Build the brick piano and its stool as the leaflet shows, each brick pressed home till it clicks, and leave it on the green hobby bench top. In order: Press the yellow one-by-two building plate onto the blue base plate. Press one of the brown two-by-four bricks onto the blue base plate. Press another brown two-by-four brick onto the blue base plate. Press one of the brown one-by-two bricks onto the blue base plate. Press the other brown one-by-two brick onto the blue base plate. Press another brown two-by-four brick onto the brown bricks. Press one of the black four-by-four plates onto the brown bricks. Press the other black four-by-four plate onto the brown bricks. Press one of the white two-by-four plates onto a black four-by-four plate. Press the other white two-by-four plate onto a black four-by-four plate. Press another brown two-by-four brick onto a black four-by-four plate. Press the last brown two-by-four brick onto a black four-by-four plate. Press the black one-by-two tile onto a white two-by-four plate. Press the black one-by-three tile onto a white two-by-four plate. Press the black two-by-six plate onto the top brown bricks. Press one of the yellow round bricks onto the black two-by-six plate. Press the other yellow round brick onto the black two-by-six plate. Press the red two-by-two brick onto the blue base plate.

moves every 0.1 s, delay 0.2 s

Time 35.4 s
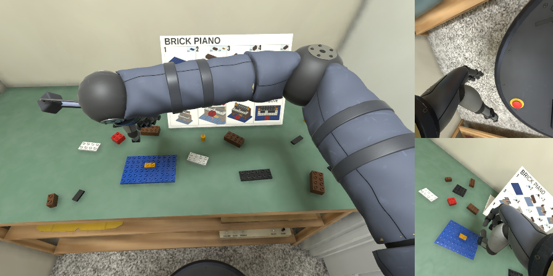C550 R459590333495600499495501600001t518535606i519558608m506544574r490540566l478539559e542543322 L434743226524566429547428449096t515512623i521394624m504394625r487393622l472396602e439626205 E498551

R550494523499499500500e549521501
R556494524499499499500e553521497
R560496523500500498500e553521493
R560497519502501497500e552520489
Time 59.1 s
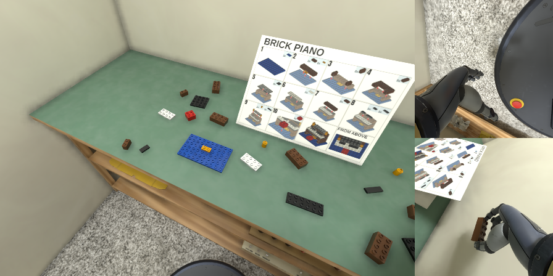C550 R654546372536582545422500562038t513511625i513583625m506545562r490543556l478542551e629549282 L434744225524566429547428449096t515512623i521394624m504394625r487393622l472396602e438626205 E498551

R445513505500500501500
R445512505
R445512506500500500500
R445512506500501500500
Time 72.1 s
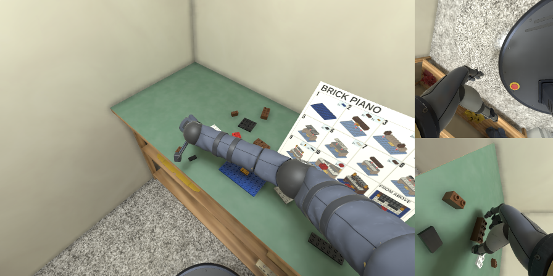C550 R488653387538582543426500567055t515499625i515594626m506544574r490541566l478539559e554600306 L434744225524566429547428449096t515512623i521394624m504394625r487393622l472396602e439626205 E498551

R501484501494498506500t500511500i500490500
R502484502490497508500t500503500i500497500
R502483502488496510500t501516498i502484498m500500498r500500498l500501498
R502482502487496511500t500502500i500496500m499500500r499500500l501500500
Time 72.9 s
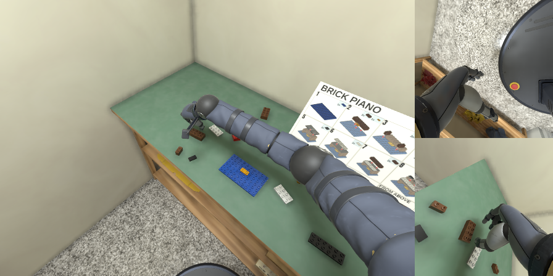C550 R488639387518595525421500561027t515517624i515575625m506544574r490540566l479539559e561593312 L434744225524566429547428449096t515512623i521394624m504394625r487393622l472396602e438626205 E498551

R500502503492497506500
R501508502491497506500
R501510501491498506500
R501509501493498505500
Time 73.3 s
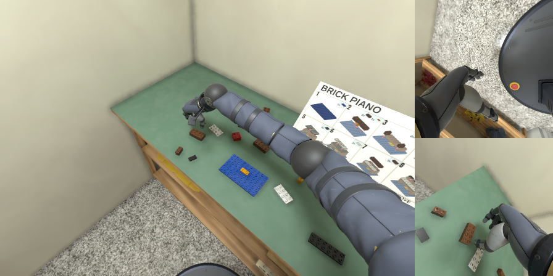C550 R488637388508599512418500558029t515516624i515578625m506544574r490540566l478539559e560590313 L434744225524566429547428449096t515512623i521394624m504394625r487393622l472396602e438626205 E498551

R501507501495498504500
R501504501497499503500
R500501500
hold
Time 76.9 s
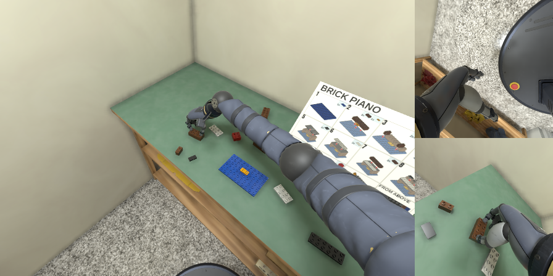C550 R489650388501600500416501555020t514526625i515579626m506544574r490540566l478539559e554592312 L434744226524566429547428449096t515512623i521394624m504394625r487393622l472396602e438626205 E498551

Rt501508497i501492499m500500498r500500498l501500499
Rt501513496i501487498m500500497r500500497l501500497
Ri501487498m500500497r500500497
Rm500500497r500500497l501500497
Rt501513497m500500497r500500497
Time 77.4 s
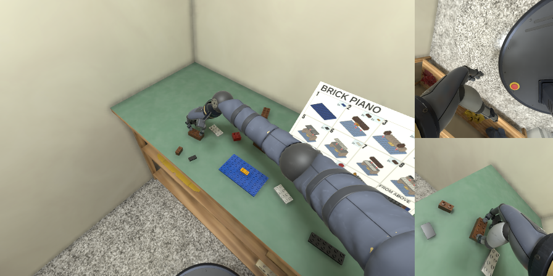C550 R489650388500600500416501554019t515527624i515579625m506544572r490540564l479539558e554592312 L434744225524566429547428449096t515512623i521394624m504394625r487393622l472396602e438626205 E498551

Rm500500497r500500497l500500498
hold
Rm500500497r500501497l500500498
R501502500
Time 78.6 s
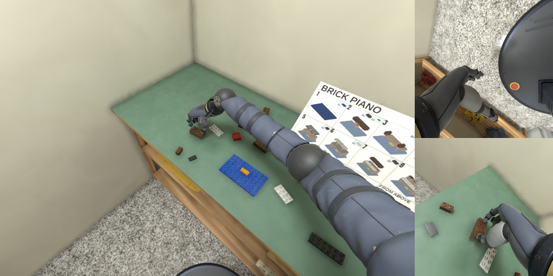C550 R491646386500600500417501555018t515529625i515578626m506545563r490542556l478541551e559592312 L434744225524566429547428449096t515512623i521394624m504394625r487393622l472396602e439626205 E498551

R542494469500504501500t500507498i500493499
R544495467499504501500t500508498i500492499m500500499r500501499
R544495468499504500500t501510498i501490499l500500499
R543496468499504500500t501511497i501489498m500500498r500501498
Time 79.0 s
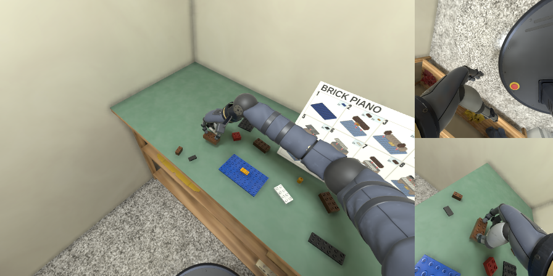C550 R505642376500600501420500560018t515529624i515578626m506545565r490542558l479541553e580596305 L434744225524566429547428449096t515512623i521394624m504394625r487393622l472396602e438626205 E498551

R542497468499504500500t501512497i501488498
R539499471499503500500l500501499
R534502475499503500500
R524509482
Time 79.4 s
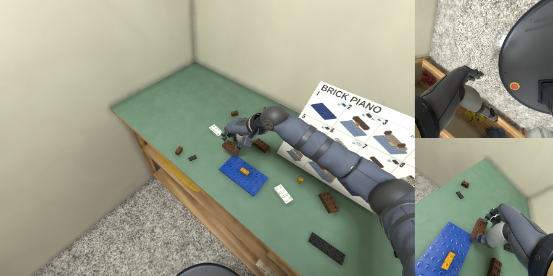C550 R526640360500600500424500565018t515529624i515578625m506545563r490543556l478541551e600597293 L434744225524566429547428449096t515512623i521394624m504394625r487393622l472396602e438626205 E498551

R515513489500502500500t501510497i501490499
R507512495t501506498i501494499
R502509498t501505499i501495500m500500501r500500501l501499501
R500506500t500505499m500500502r500499502l501499502
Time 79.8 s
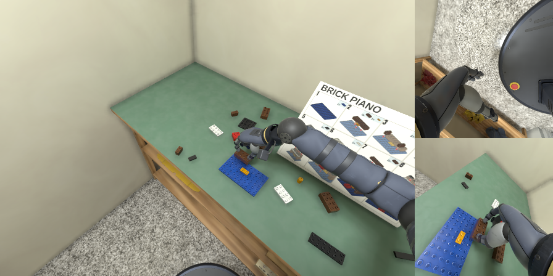C550 R535643354500600500426500567018t515529624i515578625m506545563r490543556l478542551e611596283 L434744225524566429547428449096t515512623i521394624m504394625r487393622l472396602e438626205 E498551

hold
Rm500500502
R500500500
hold
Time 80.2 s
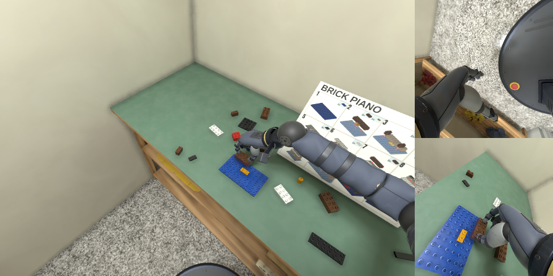C550 R535646354500600500426500568018t515529624i515578626m506545565r490542558l479541553e611597282 L434744225524566429547428449096t515512623i521394624m504394625r487393622l472396602e438626205 E498551

hold
R499501499498500502500
R498502497497500503500
R498502496497499503500
R498502497497499503500
R498502498
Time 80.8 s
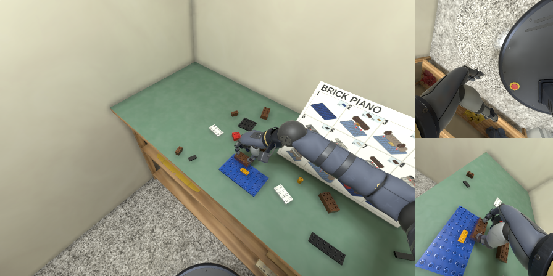C550 R535646353498600498426500568018t515529624i515578626m506545566r490542558l479541553e611597282 L434744225524566429547428449096t515512623i521394624m504394625r487393622l472396602e438626205 E498551

R498502498
R499503499
R500503500
hold
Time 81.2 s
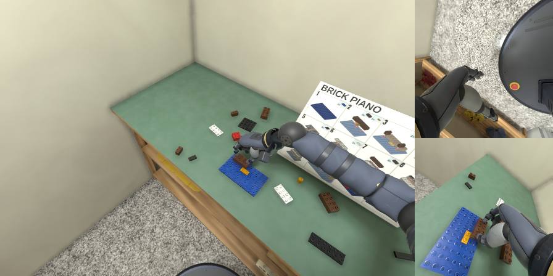C550 R534647352495600495426500567018t515529624i515578626m506545566r490542558l479541553e611598282 L434744225524566429547428449096t515512623i521394624m504394625r487393622l472396602e438626205 E498551

Rt501507498i501494499
Rt501508498i501492499m500500499
Rt501509498i501491499m500500498r500501499l500500499
Rt501511497i501489498r500501498
R500505499t501512497i501488498m500500498
R501508499l500501499
R501511499499500499500
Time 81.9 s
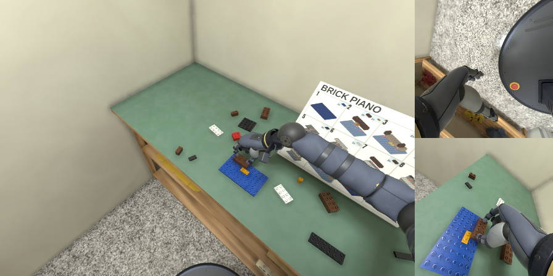C550 R534647352495600495426499567018t515528624i515578625m506545565r490542558l479541552e611598282 L434744225524566429547428449096t515512623i521394624m504394625r487393622l472396602e438626205 E498551

R501514499
R502517499498500498500
R503519499
R502518498
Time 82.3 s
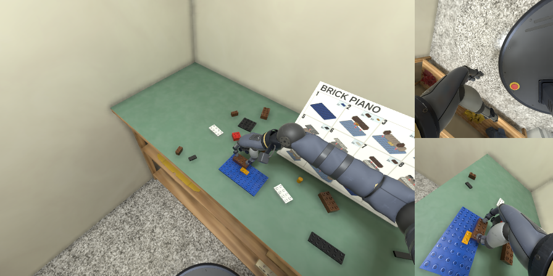C550 R534648353495600496426499567018t515528624i515578625m506545563r490543556l478542551e610598283 L434744226524566429547428449096t515512623i521394624m504394625r487393622l472396602e439626206 E498551

hold
hold
R501513498
R501509499498500500500
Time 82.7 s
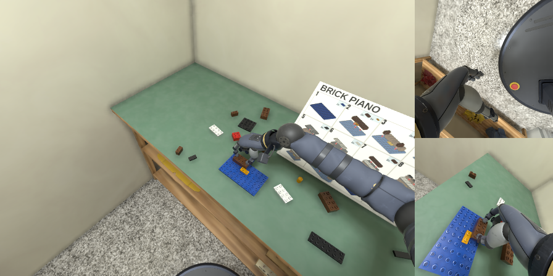C550 R534649353495600496426499567018t515528624i515578625m506545563r490543556l478542551e610598283 L434744226524566429547428449096t515512623i521394624m504394625r487393622l472396602e439626206 E498551

R500505500499500500500t501506498i501492499m500500502r500499502l501499501
R499501500500500500500t500495500i500498500m500499507r500498504l501499503
R499500500t500487500i500502500m500499509r500499506l501498507
Rt500486500m500500506r500499504
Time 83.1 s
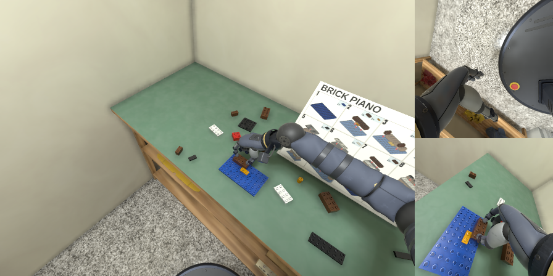C550 R534648352495600495426500567018t515528624i515578625m506545564r490543557l478542551e610598282 L434744226524566429547428449096t515512623i521394624m504394625r487393622l472396602e438626205 E498551

Rt500487500i500504500m500500505l500499504
Rt500496500i500503501r500500502
Rl500500501
Rt500502500r500500502l500500501
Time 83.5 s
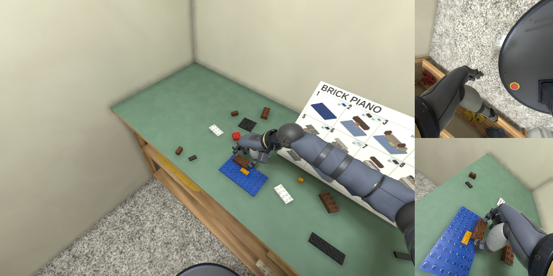C550 R534648352495600495426500567034t515512624i515580625m506544574r490541563l479539558e610598282 L434744225524566429547428449096t515512623i521394624m504394625r487393622l472396602e438626205 E498551

R500499500t500504500i500496500r500499502
R500496500t500505500m500500499
R500492500t500509500i500492499m500500497r500500499l500500498
R500487500t501514498i501488498r500500497
R500484500t500498500i500501500m500500501r500500501l500500501
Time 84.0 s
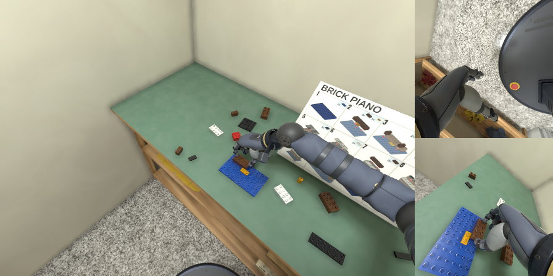C550 R534647352495600495426500567029t515517624i515578626m506544574r490540566l479539559e610598282 L434744225524566429547428449096t515512623i521394624m504394625r487393622l472396602e438626205 E498551

R500487500
R500492500i499506501
R500496500
hold
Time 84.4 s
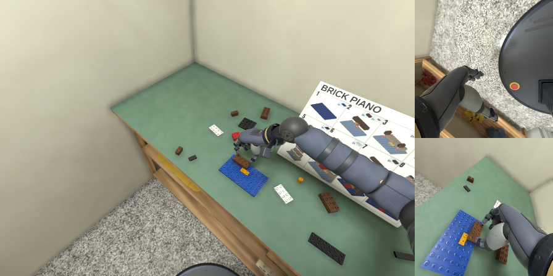C550 R534642352495600495426500567026t515518624i515576625m506543574r490540566l478539560e611596283 L434744225524566429547428449096t515512623i521394624m504394625r487393622l472396602e438626205 E498551

hold
hold
Re496507496
Re490517492
Re486522490
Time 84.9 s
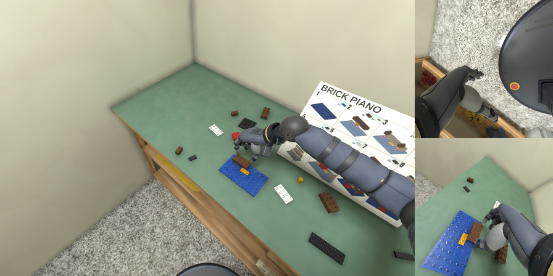C550 R534641352495600495426500567029t515517624i515577626m506544574r490540566l478539560e611596283 L434744225524566429547428449096t515512623i521394624m504394625r487393622l472396602e438626205 E498551

Re484523490
Re482523490
Re481521491
hold
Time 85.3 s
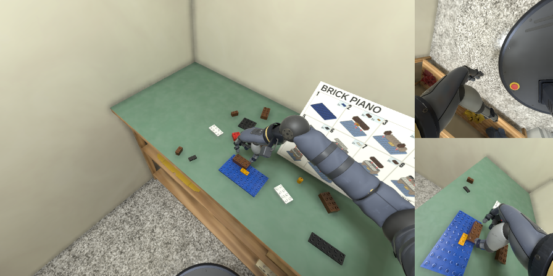C550 R534641352495600495426500567029t515517624i515577626m506544574r490540566l478539560e606604280 L434744225524566429547428449096t515512623i521394624m504394625r487393622l472396602e438626205 E498551

hold
hold
R504500498500499500500
R509499494500497500500
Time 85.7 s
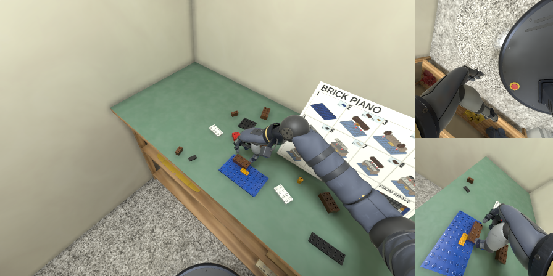C550 R534641352495600495426500567029t515517624i515577626m506544574r490540566l478539560e601610277 L434744225524566429547428449096t515512623i521394624m504394625r487393622l472396602e439626205 E498551

R518499489501493500500
R527498484501489500500
R536498480501486499500
R542498476501484499500e529483478
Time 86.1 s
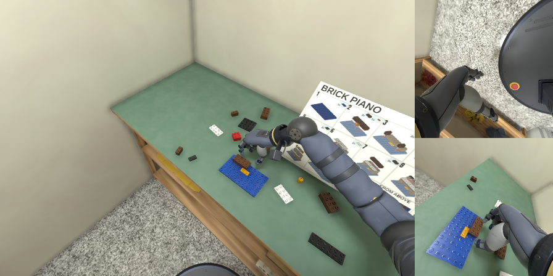C550 R539641349496600496421499561029t515517624i515577626m506544574r490540566l478539560e605608275 L434744225524566429547428449096t515512623i521394624m504394625r487393622l472396602e439626205 E498551

R545498474500483499500
R545497474500482500500
R545497474501482500500
R546498474501483499500
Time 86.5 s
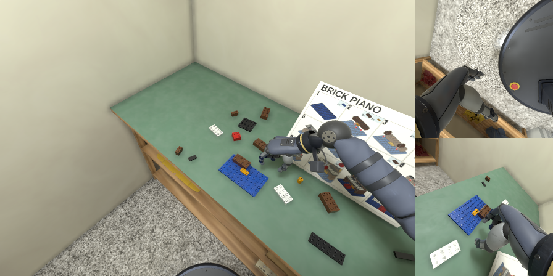C550 R557640339498600497409500541029t515517624i515577626m506544574r490540566l478539560e617600266 L434744225524566429547428449096t515512623i521394624m504394625r487393622l472396602e438626205 E498551

R546498474500483499500
R546498474500482500500
R545498474501482500500
R544499474501483499500
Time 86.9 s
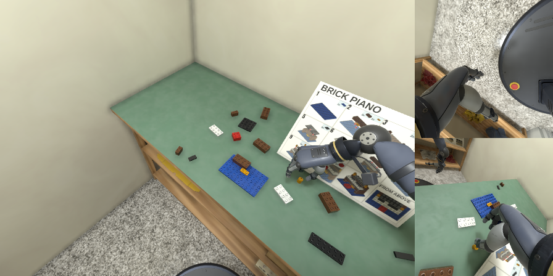C550 R575639329499600498402500519029t515517624i515577626m506544574r490540566l478539560e628589256 L434744225524566429547428449096t515512623i521394624m504394625r487393622l472396602e438626205 E498551

R540502477500485499500
R534505481500486500500
R524510486500489500500
R515513491500492499500
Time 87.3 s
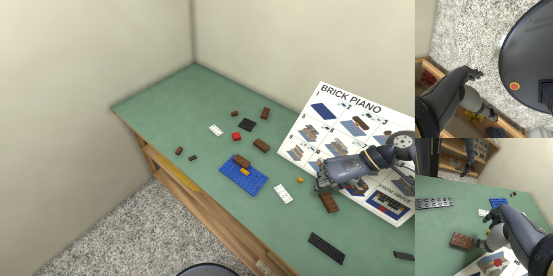C550 R595639318500600500400500492029t515517624i515577626m506543574r490540566l478539560e634578249 L434744225524566429547428449096t515512623i521394624m504394625r487393622l472396602e438626205 E498551

R507512496
R502509499
R500505500
R500502500
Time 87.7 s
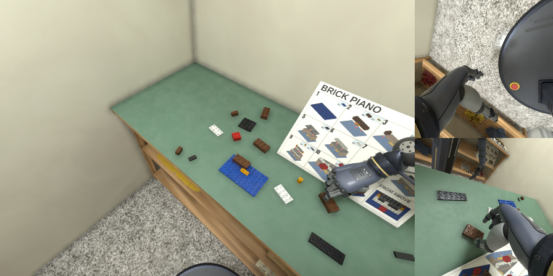C550 R601644314500600500402500482029t515517624i515577626m506544574r490540566l478539560e635577247 L434744225524566429547428449096t515512623i521394624m504394625r487393622l472396602e438626205 E498551

hold
hold
R502505500
R503511500
R503516500
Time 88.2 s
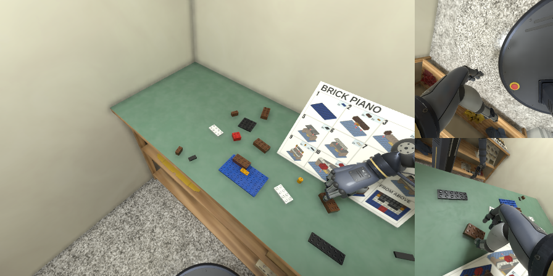C550 R601645314500600500402500482029t515517624i515577626m506544574r490540566l478539560e634578247 L434744225524566429547428449096t515512623i521394624m504394625r487393622l472396602e438626205 E498551

R502518500500499500500t500501500i500498500
R500514500t501507500i501492499m500500499r500500499l500500499
R500507500500500500500t500503500i500498500m500500501r499500500l501500500
R500503500t500508499i501492499m500500499r500500499l501500499
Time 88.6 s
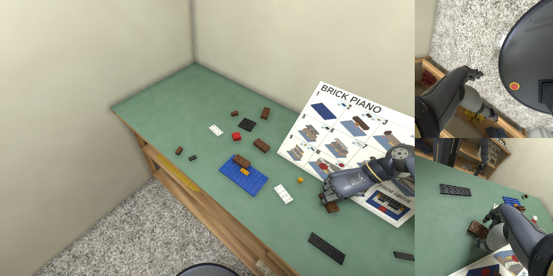C550 R602652314500600500402500482027t515517624i515576626m506543574r490540566l478539560e633582248 L434744225524566429547428449096t515512623i521394624m504394625r487393622l472396602e438626205 E498551

Rt500498500i500502500m500500501r500500501l500499500
hold
Rt499502500i499497500
Rt500504500i500496500
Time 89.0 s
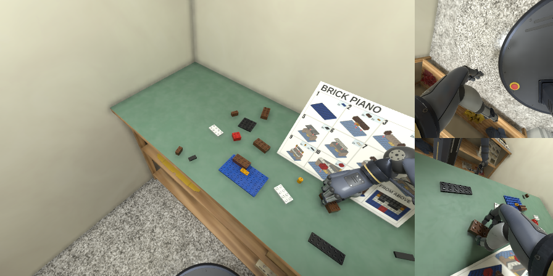C550 R602653315500600500402500482021t515522624i516572625m506543574r490540566l479539559e632584248 L434744225524566429547428449096t515512623i521394624m504394625r487393622l472396602e438626205 E498551

R499501500i500496500
Rt500504500i500496500
Rt500499500
Rt500505499i500495499m500500499r500500499
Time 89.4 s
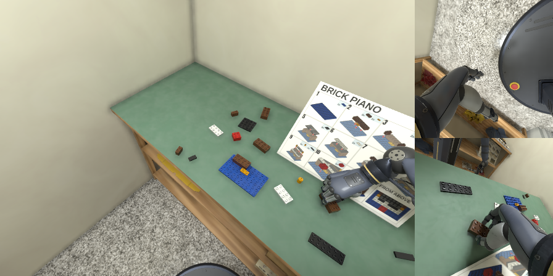C550 R602653315500600500402500482017t515524624i515569625m506543575r490540567l478539559e632584248 L434744225524566429547428449096t515512623i521394624m504394625r487393622l472396602e438626205 E498551

Rt502521494i503480493m500500497r500500497l501501498
Rt504535487i506468486
Rt504538484i506465483m500500497r500500497l501501497
Rt504539483i507464483m500500497r500500497
R500500500m500500497r500500497l500500498
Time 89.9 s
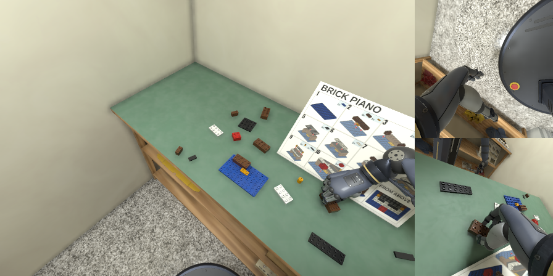C550 R602653315500600500402500482014t515526624i515566625m506543572r490540564l479539558e632584248 L434744225524566429547428449096t515512623i521394624m504394625r487393622l472396602e438626205 E498551

Rm500500497r500500497l500500498
Rm500500497r500500497l500500498
hold
Rm500500497r500501497l500501498
hold
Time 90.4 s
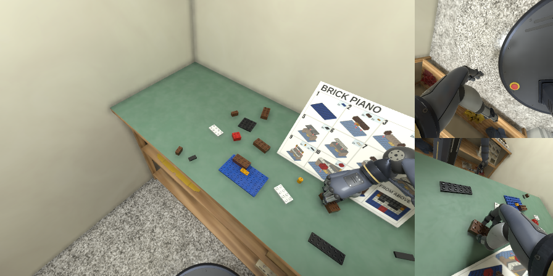C550 R602653315500600500402500482013t515527624i515567625m506544567r490540560l479540554e632584248 L434744225524566429547428449096t515512623i521394624m504394625r487393622l472396602e438626205 E498551

R500496500
R499490500500498500500m500501498r499501499l500501499
R493482504500495500500
R483478509500492500500
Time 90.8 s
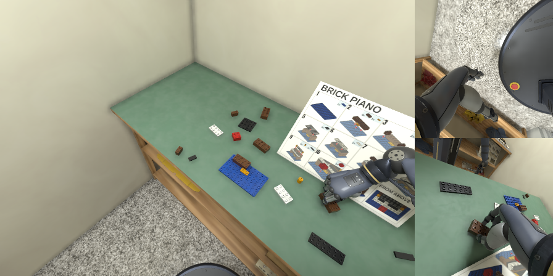C550 R602653315500600500402500482013t515527624i515567625m506544565r490541557l478541552e632584248 L434744225524566429547428449096t515512623i521394624m504394625r487393622l472396602e438626205 E498551

R470482515500489500500m500501499r500502499l500500499
R460488520500487500500
R455493524500486500500
R453496525500486500500
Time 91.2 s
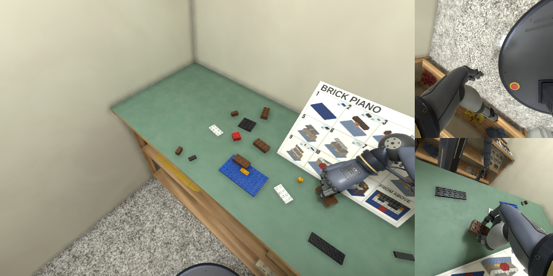C550 R595645318500600500404500471014t515527624i515567625m506545563r490542556l478542551e631585253 L434744225524566429547428449096t515512623i521394624m504394625r487393622l472396602e438626205 E498551

R452498525500486500500
R452498524500485500500
R452498524500485501500
R454498524500486500500e468502543
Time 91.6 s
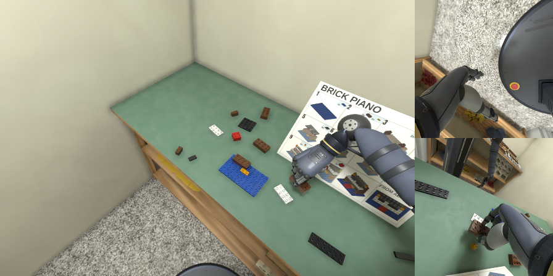C550 R575643328500600500413500451014t515527624i515567625m506545562r490543556l478541551e619596270 L434744225524566429547428449096t515512623i521394624m504394625r487393622l472396602e438626205 E498551

R458501522500487500500e471497538
R464504519500489500500
R474510513500491500500
R484513508501493500500
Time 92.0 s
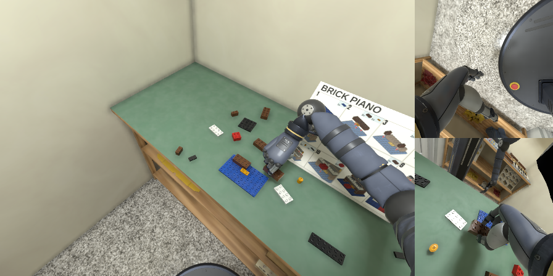C550 R558642337500600499423500436014t515527624i515567625m506545562r490543556l478541551e605598288 L434744225524566429547428449096t515512623i521394624m504394625r487393622l472396602e439626205 E498551

R493513503
R498509500
R501505499
R500502500
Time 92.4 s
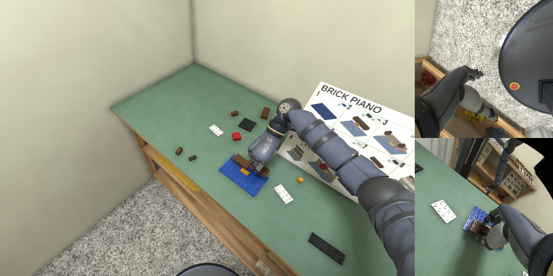C550 R547647342500600499432500427014t515527624i515567625m506545562r490543556l478541551e597599294 L434744225524566429547428449096t515512623i521394624m504394625r487393622l472396602e439626205 E498551

hold
hold
hold
R498501500
R496502500499500500500
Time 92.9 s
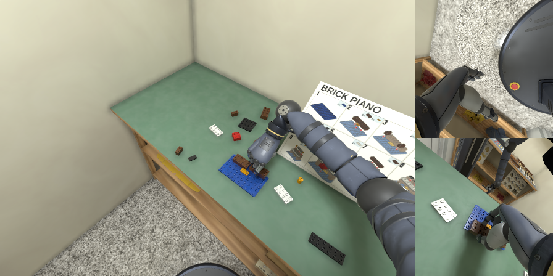C550 R547649342500600500432500427014t515527624i515567625m506545562r490543556l478541551e596600294 L434744225524566429547428449096t515512623i521394624m504394625r487393622l472396602e439626205 E498551

R495502500
R495502500
R497503500
R498503500
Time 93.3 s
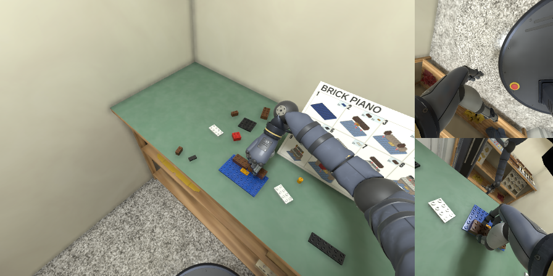C550 R546650342500600499432499427014t515527624i515567625m506545562r490543556l478541551e595600294 L434744225524566429547428449096t515512623i521394624m504394625r487393622l472396602e439626205 E498551

R499502500
R500502500
R500502499t506537484
hold
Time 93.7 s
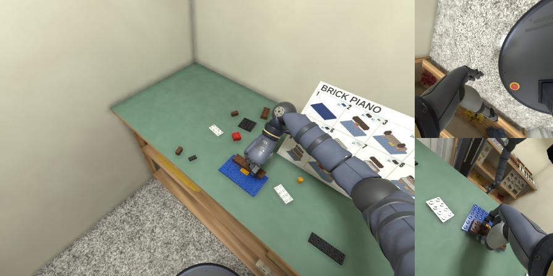C550 R545651342500600499432499427014t515527624i515567625m506545562r490543556l478541551e594600295 L434744225524566429547428449096t515512623i521394624m504394625r487393622l472396602e438626205 E498551

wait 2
R501505500
R501508501
R502511501
R502514501
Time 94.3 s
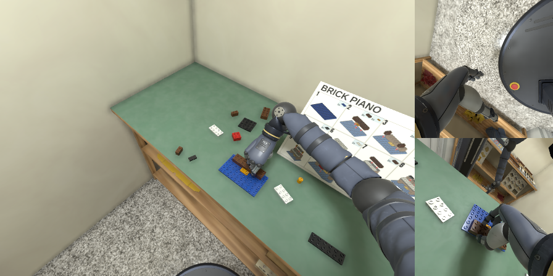C550 R545651342500600499432499427014t515527624i515567625m506545562r490543556l478541551e594601295 L434744225524566429547428449096t515512623i521394624m504394625r487393622l472396602e439626205 E498551

R502517501499500499500
R502517501
R503516501
R503513501
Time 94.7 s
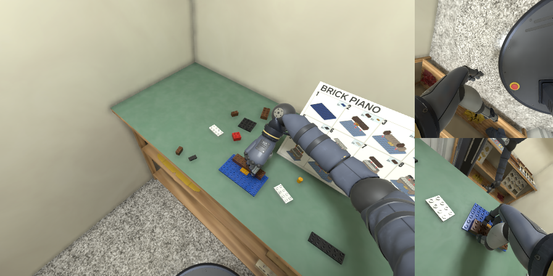C550 R545653343500600499432499426014t515527623i515567625m506545562r490543556l478541551e594601296 L434744226524566429547428449096t515512623i521394624m504394625r487393622l472396602e439626206 E498551

hold
hold
R501506500t502520494i503480494
R499501500t500499500i500499500
R499500500t500499500i500501500
